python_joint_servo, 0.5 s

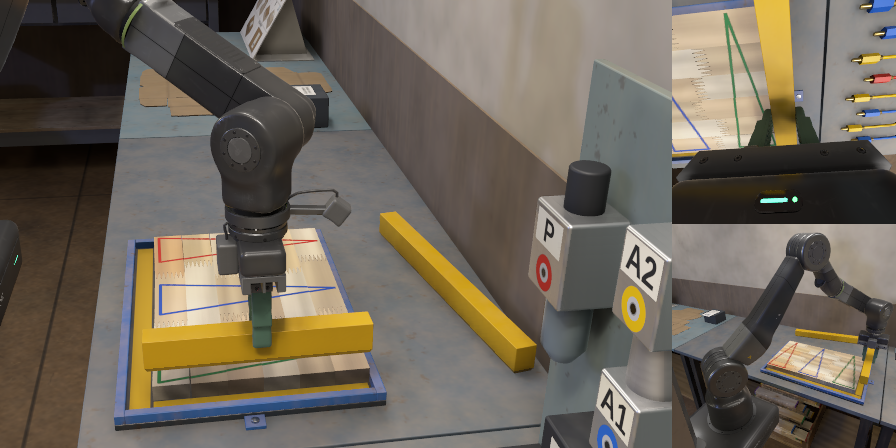R joints 33 49 69 0 61 -34, 518 -376 111, 0 0 -100, 1 -100 0, 29. Torso joints 501. Base. Camera 444 -1220 619, 17 90 -41, 98 -17 2
arm.servo_j([0.578, 0.857, 1.207, -0.001, 1.071, -0.588])
arm.gripper.move(0.029)
torso.move(0.501)
base.move(0.000, 0.000, 0.000)

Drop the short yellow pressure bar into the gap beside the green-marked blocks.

arm.servo_j([0.580, 0.877, 1.210, 0.000, 1.048, -0.590])
arm.gripper.move(0.000)
